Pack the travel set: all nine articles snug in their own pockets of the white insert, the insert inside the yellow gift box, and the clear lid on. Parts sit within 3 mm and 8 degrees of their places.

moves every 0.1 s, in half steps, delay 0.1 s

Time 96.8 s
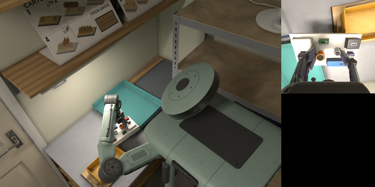C545 R439785464500600500422500437072e443739375

B498501505
hold
B499500501
B498500504
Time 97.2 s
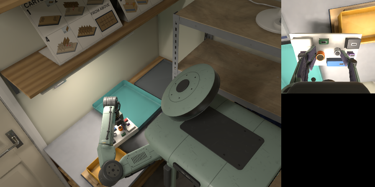C545 R438785462500600500423500436072e443739373

B497501507
B496502509
B494502511
B493502513
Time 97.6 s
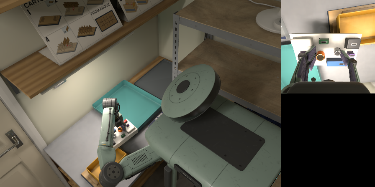C545 R438785459500600500425500434072e444739370

B493502515
B492502517
B492502517
B492502517
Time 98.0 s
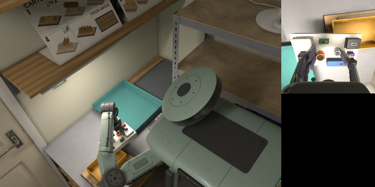C545 R436785451500600500427500431072e447739362

B492502517
B492502517
B493502515
B494502513
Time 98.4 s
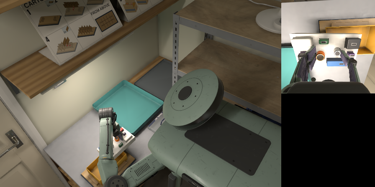C545 R435785442500600500431500428072e450739354

B495502511
B496502509
B497501507
B498500504
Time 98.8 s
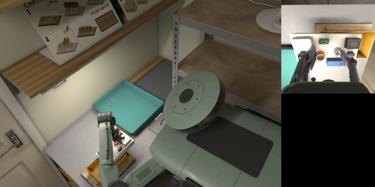C545 R434785436500600500433500425072e452739348

B498500502
B498501504
B496502508
B495502510
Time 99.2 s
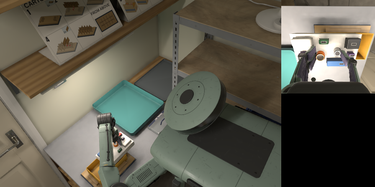C545 R434785434500600500434500425072e453739346

B496501508
hold
hold
hold
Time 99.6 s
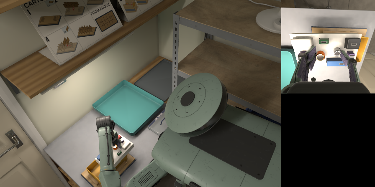C545 R433785429500600500436500423072e454739343

hold
R500500500
R500500500
hold
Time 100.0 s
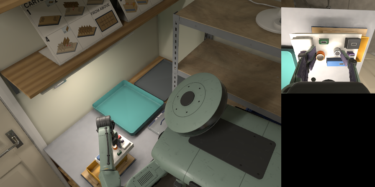C545 R433785430500600500436500423072e454739343

R490494493
R478490485499502502500
R465492477
R456498471501502503500e512506488
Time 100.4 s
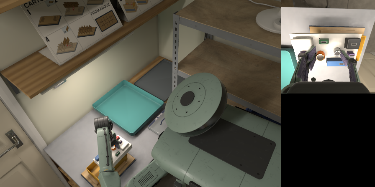C545 R430784428500600500435500424072e454740342

R456504471501502503500
R464506474
R477508483499502502500
R486508491
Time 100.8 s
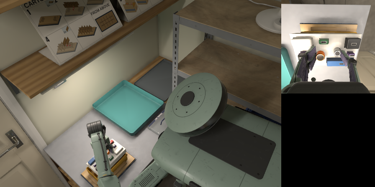C545 R422786422499600501434500425072e456743340

R495510497
R500512500
R502514501
R500514500
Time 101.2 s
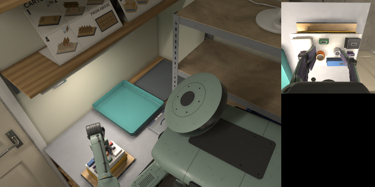C545 R421788421498600500434499425072e456744339

R500510500
hold
hold
hold
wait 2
